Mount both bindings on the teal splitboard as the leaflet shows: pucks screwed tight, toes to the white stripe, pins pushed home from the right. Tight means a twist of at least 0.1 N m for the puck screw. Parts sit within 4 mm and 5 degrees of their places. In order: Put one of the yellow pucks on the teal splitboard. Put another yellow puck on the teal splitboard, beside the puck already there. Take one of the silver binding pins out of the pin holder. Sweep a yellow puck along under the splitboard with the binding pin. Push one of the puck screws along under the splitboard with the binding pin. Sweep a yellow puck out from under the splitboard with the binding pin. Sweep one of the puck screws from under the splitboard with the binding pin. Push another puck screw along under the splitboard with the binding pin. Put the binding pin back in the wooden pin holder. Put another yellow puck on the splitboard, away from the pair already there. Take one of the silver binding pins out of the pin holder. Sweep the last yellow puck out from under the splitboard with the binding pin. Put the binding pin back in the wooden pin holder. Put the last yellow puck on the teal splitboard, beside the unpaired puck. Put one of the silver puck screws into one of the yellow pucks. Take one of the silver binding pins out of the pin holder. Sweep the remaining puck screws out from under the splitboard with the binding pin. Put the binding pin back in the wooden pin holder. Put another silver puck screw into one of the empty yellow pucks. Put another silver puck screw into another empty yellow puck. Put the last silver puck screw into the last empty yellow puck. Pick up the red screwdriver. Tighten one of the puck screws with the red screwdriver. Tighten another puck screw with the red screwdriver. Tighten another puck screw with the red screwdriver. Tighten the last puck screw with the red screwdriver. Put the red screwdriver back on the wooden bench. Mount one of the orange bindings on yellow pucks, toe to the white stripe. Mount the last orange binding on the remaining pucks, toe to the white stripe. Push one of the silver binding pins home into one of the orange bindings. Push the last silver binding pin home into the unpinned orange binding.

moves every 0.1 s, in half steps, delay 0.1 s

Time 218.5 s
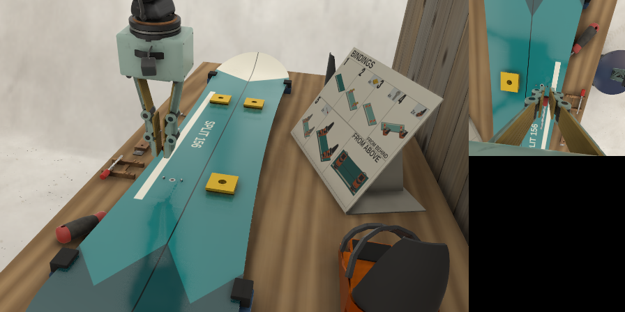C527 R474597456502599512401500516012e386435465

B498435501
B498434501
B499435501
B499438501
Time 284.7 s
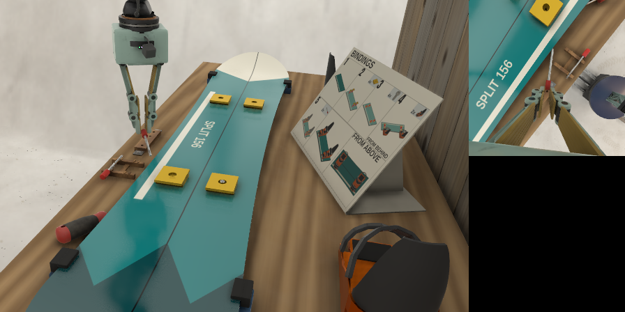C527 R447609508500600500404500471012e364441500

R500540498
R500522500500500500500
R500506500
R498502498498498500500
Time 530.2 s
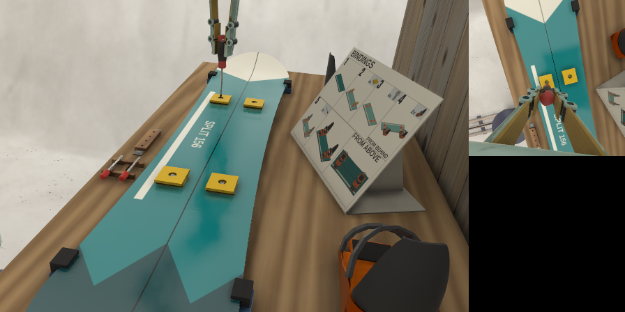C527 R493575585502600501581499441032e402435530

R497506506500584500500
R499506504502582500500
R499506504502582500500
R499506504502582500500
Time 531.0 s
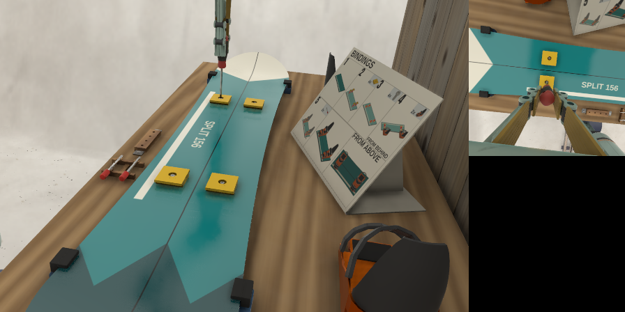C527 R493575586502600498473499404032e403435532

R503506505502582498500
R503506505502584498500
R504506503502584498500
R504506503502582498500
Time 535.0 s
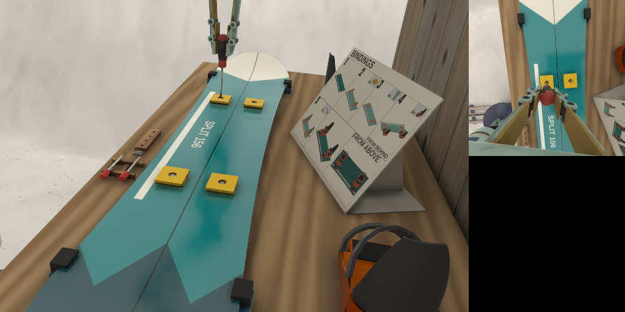C527 R494574585502600502591500460032e403434530

R497510504500580500500
R499510504500582500500
R497510504500582500500
R497506504502582500500
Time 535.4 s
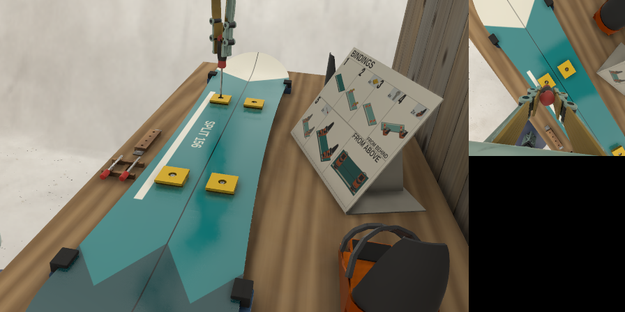C527 R493575585503600501557499418032e402434531

R497506504502582500500
R499506504502582500500
R501506506502580502500
R501506504502580500500
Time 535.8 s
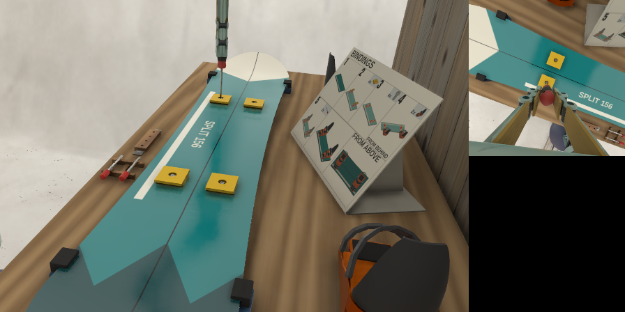C527 R493575586503600499500499400032e402435532

R501506504504582501500
R501504504502582498500
R502504502502566498500
R502504502502534498500
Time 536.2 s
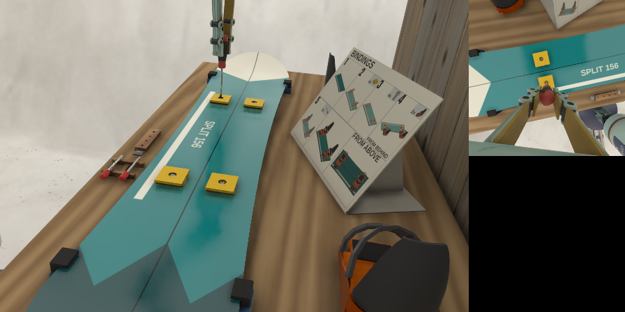C527 R493575587502600497444499417032e403436533

R502504500504510501500
hold
R500504500
hold
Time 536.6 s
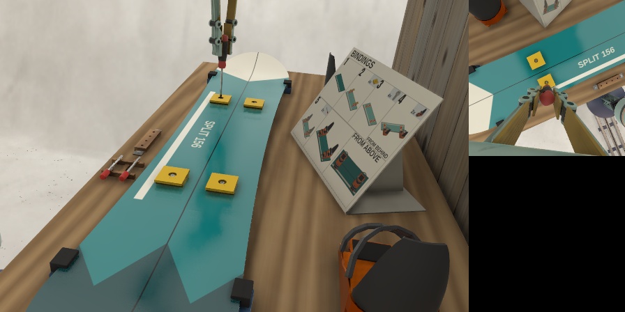C527 R493575587501600497432499427032e403436534

hold
R502506502502534498500
R504506503500568498500
R506506503500582498500
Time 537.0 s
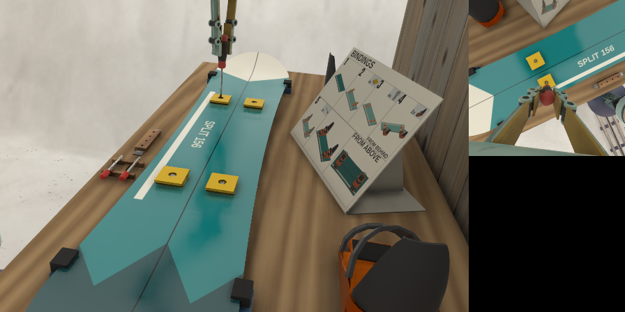C527 R493575587501600497421499439032e404437534

R506506501502584498500
R504506499502568498500
R502506500500536498500
hold
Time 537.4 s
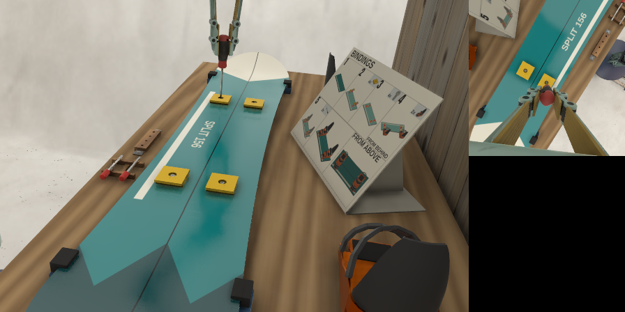C527 R494575587499600497401499483032e405438534

R500506500
hold
hold
R500496500500488500500
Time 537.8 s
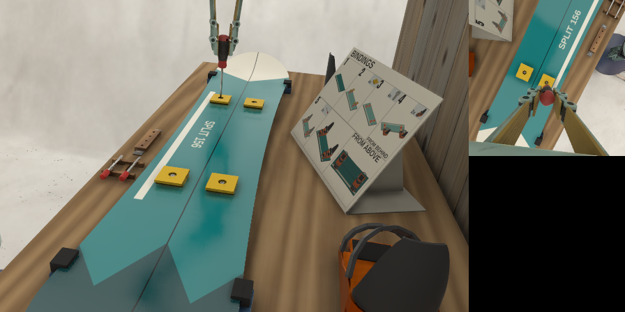C527 R494575587500600496401499487032e405438534

R500488500500472500500
R498486498500448498500
R496492497500428498500
R494498497498418500500
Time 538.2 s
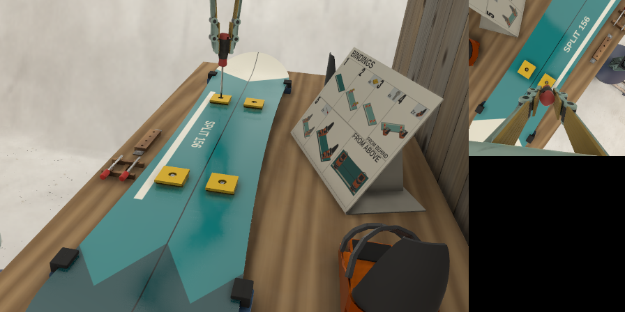C527 R494573587501600497408500460032e403436533

R496500497498418500500
R498498498500418502500
R498498498500420502500
R499500496500420500500
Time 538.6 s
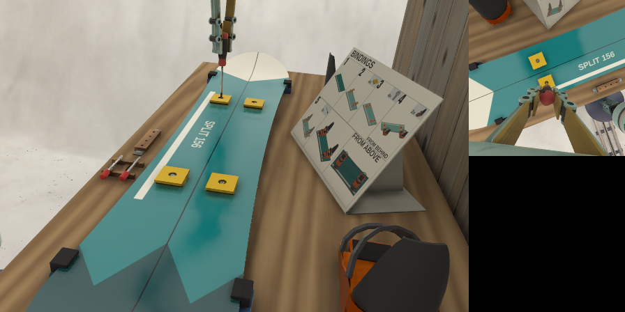C527 R493573587503600497442499418032e402435533

R499500496500420500500
R499498496500420500500
R499500496500422500500
R499506496500442500500
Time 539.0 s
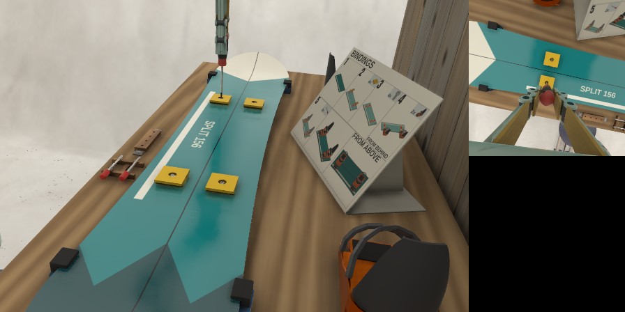C527 R493573586504600499505499400032e401434531

R500516500500474500500
R502518502498514500500
R499510504498552500500
R499506504500574500500
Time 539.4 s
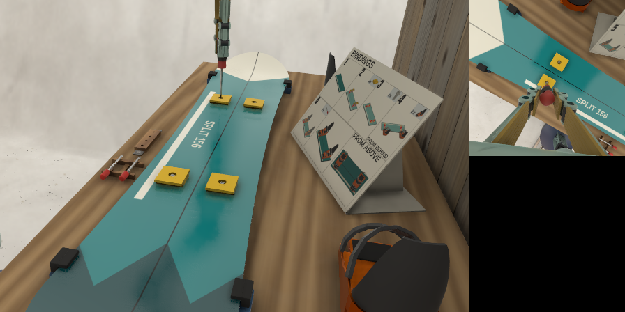C527 R493575586504600499514499401032e401434532

R500506502500580500500
R502506502502580500500
R502506502502556500500
R502506500500526500500
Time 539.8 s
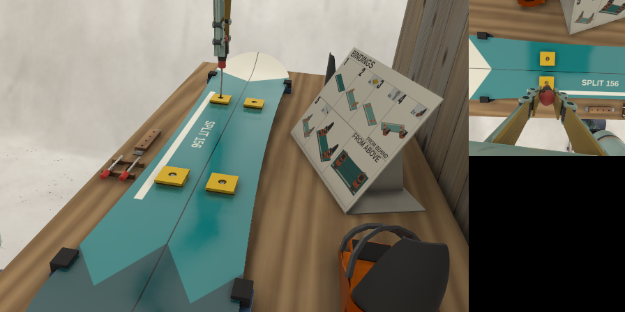C527 R493575587504600497467499406032e402435533

R500506500
hold
hold
hold
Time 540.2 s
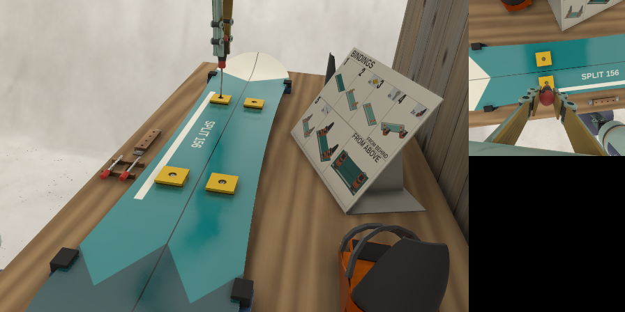C527 R493575587503600497458499409032e402435533

R500498500
R500492500
R500480500
R500468498
R499446496502506500500
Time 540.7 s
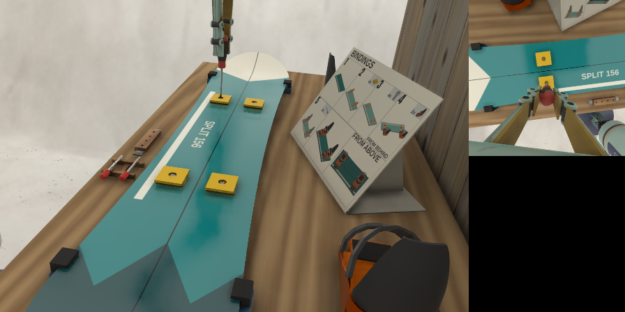C527 R493575587503600497458499409032e402435533

R496426489502506500500
R481448456508512501500
R472498423511522506500
R460512394517526507500
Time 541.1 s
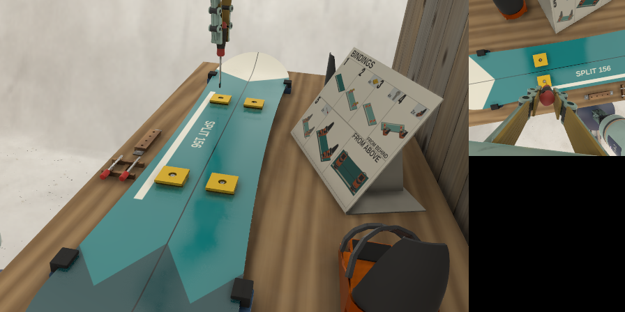C527 R491565581503600500451502413032e397430528

R459516388517528507500
R457518386515530508500
R457518390515530510500
R457518388513528510500
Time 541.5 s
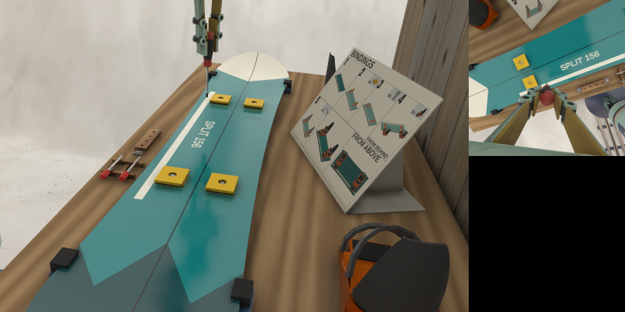C527 R482568557501599515433511426032e390422510

R459516388513528508500
R459516390515528508500
R459518390513528508500
R459518390513528508500
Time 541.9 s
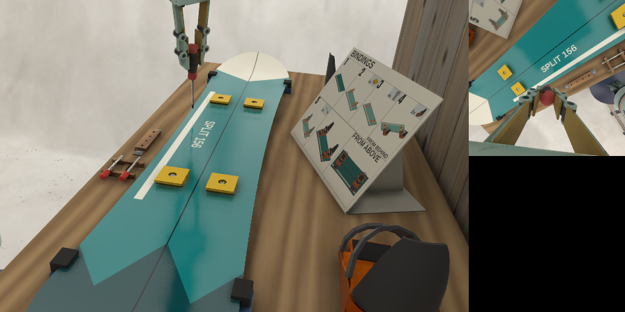C527 R472572531501596530417517447032e382416491

R460516392513528508500
R462516395513526508500
R461516399511526510500
R463516401511526510500
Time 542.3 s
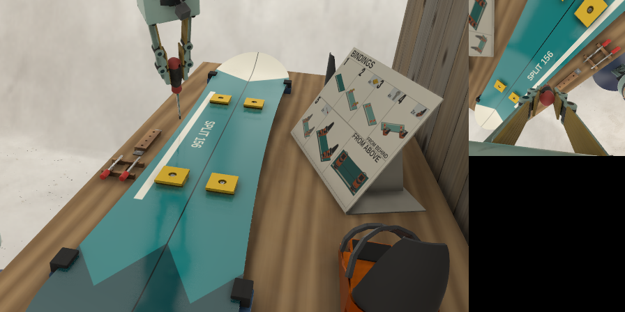C527 R465575511504592540408519465032e379414481

R465516403511524508500
R464516405511524508500
R464516407509524507500
R466516408509522507500
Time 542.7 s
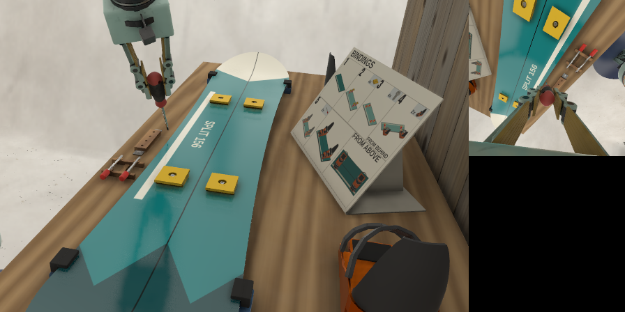C527 R457578490508587549403518485032e377414469

R466516408511522508500
R466516408511522508500
R466516408511524508500
R466516408511524510500
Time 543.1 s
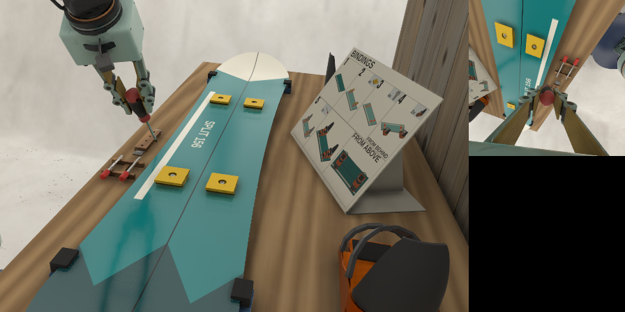C527 R450581471515582555401515504032e376415456

R466516408511522508500
R466516406513522508500
R465516403513524508500
R465518401513524508500
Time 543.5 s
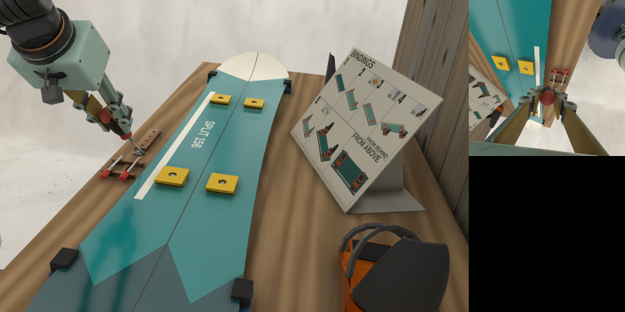C527 R443584451522576561403509524032e375419440

R463518401513524508500
R469524412511522508500
R476530431509516507500
R486542459503510505500
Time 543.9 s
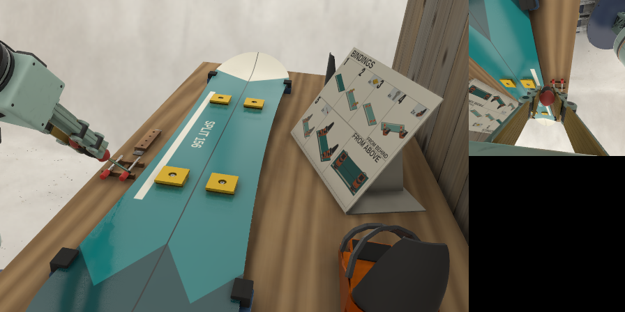C527 R436588431531571564409502541032e373424422

R495550483
R500538498
R500516500
R498500500498500502500
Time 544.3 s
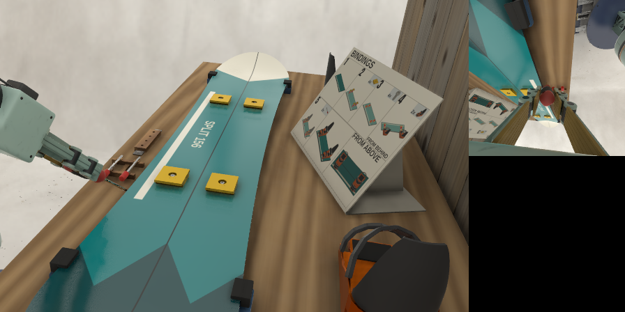C527 R434597427532570564410501544032e376430412

hold
hold
R500504500
R500510500
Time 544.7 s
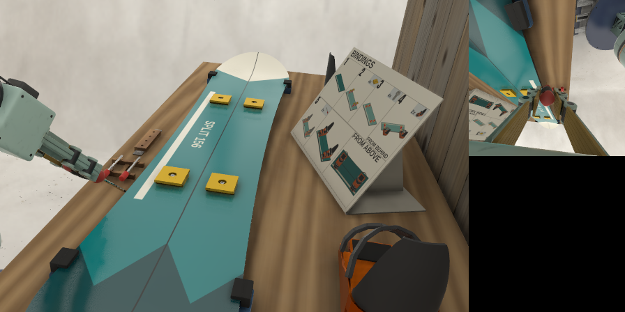C527 R434597427531571563410501544032e376430413

R498514498
R497514491
R494518487
R492524485
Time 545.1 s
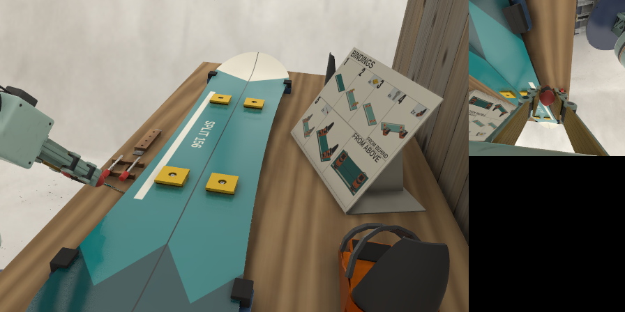C527 R434599426532570564410501544032e377431410

R493530483
R493534481
R493538481
R491538482498500502500
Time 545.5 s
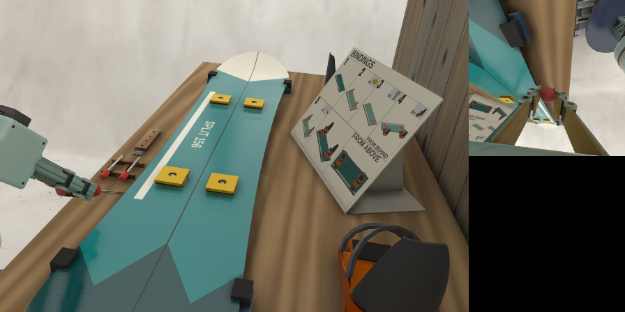C527 R432606422532570564410500544032e379436403

R494540487
R496538489
R495536491
R495532493
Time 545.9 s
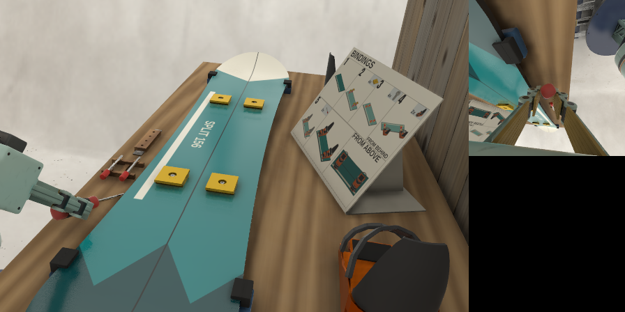C527 R431614420531570565410500544032e382442396

R497528495496500501500
R498522498
R500516500495498503500
R500512500
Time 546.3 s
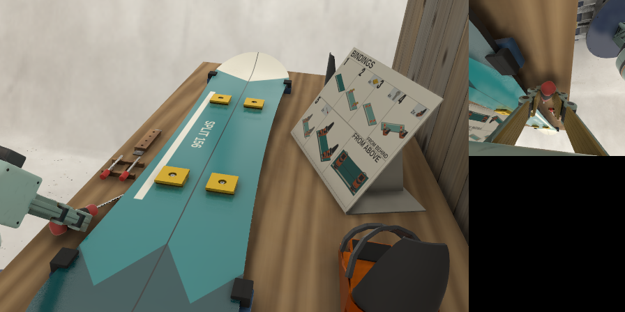C527 R430619419532570564410501544032e384446391

R502506500498504502500
R506504501498512502500
R510500502498516500500
R510500500498518500500
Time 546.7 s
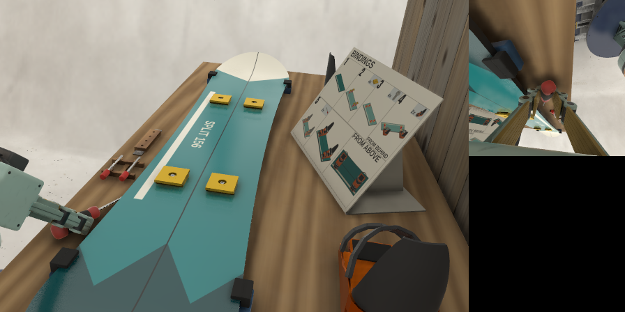C527 R431621419534571562412500548032e385447391

R506500499498514500500
R504500499502508498512
hold
hold
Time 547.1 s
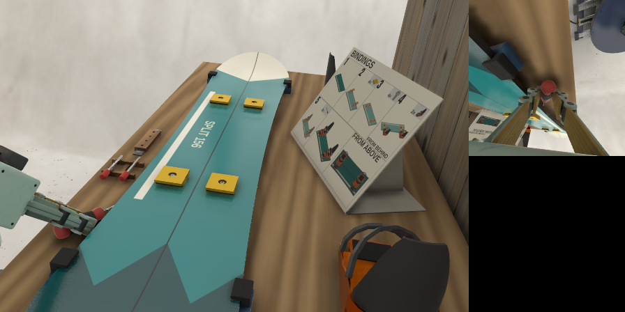C527 R432621419539570559417500555032e384446391

hold
hold
hold
hold
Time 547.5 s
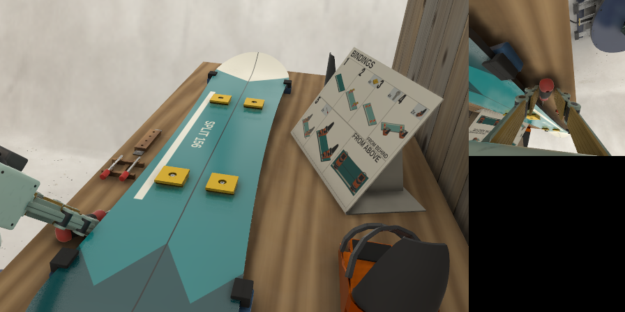C527 R432621419539570559416500555044e384446391

hold
hold
hold
R495476493
R492450485
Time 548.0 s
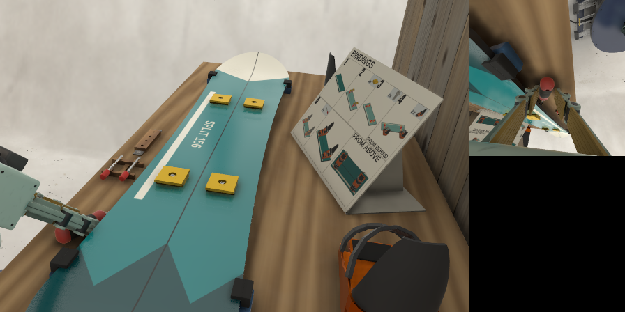C527 R432620419539570559416500555044e384446391

R499426478496500501500
R519422473491498503500
R555430474485494504500
R589448478481492505540
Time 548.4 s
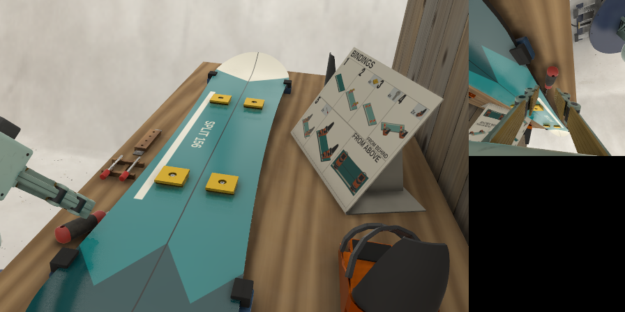C527 R434605414538574556416502554044e376436401

R608458481477492504540
R610460481477494504540
R611462479477494504540
R613466479477494502540
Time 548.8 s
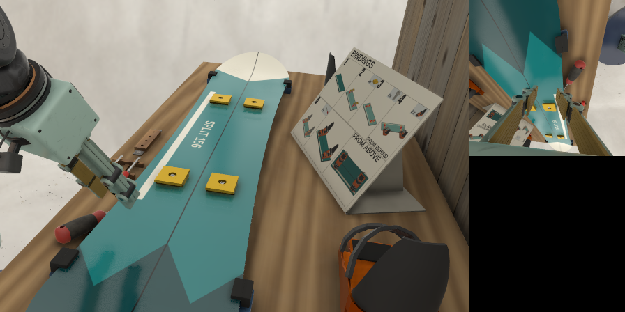C527 R459595409529585544412505547067e383429420

R613466479477494502540
R613470479475494502540
R615474478475494502540
R617476478477496504540
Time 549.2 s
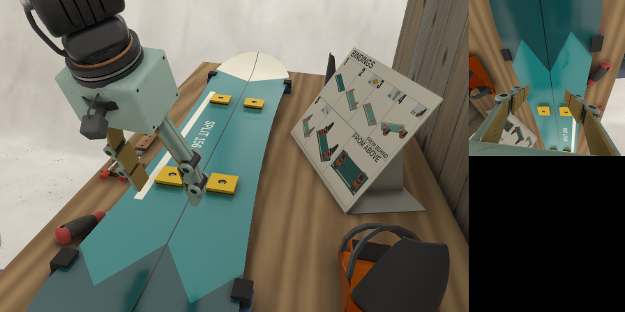C527 R479589405523592533409508541105e390430427

R617480478477496504540
R617482480477494504529
R615484480477494504500
R617490478477494504500
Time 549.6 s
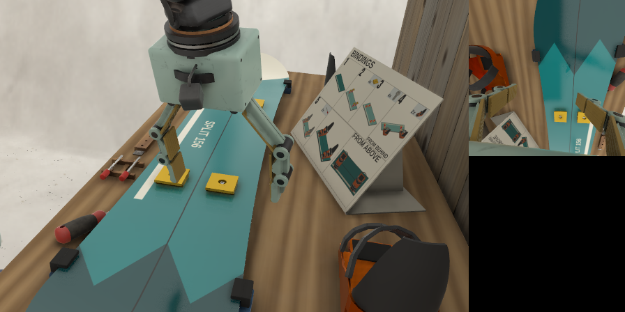C527 R503584400515597519407507535156e404435432

R617494478477492506500
R617496478477492506500
R617500478477492506500
R617502478475494506500
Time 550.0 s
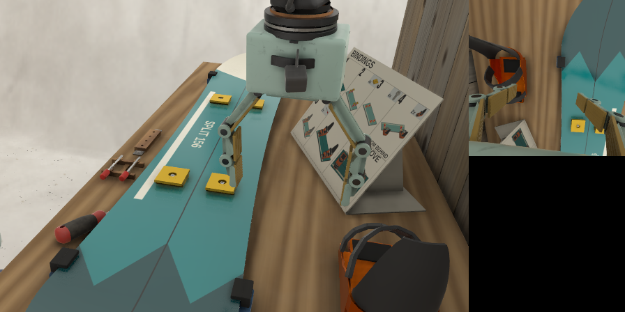C527 R528582395507600505404505529156e421447435

R617506478475494506500
R613508479477492506500
R604510480479492507500
R592516482479492505500
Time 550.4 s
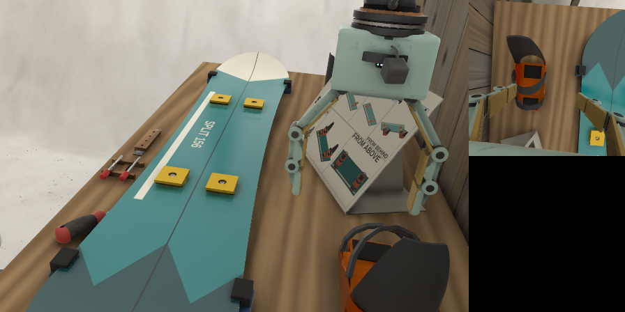C527 R551582391499600490403501523156e441467437

R571522485483494503500
R551526488488496502500
R528524492492498499500
R510518500
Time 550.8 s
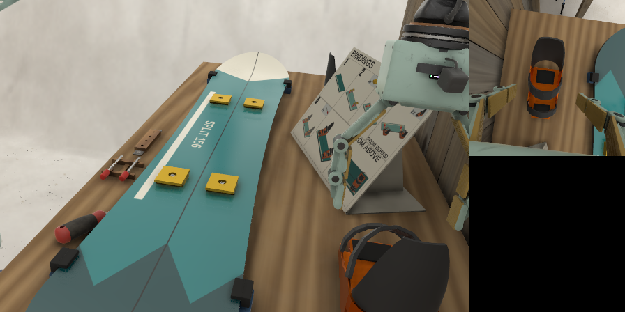C527 R565586388495598481402498519156e456487439

hold
R500504500
hold
hold
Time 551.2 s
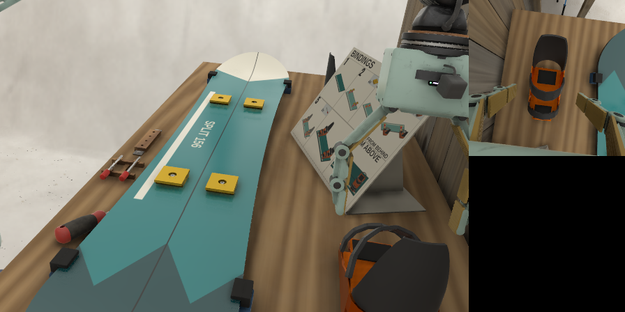C527 R565587388496598480402500519156e456488439

hold
R503528496500498500500
R503558494500498500490
R503584492
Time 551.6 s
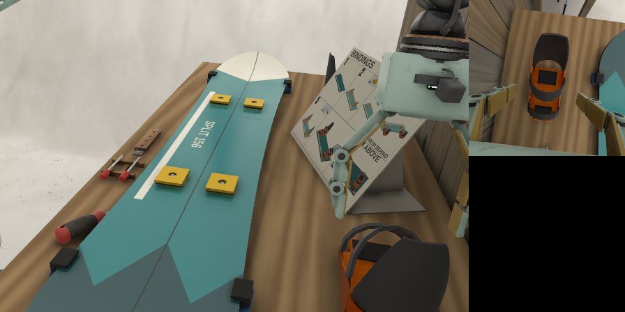C527 R565593387496598480402500518156e457490439

R501586492500498500500
R501584492
R499578492
R499562496
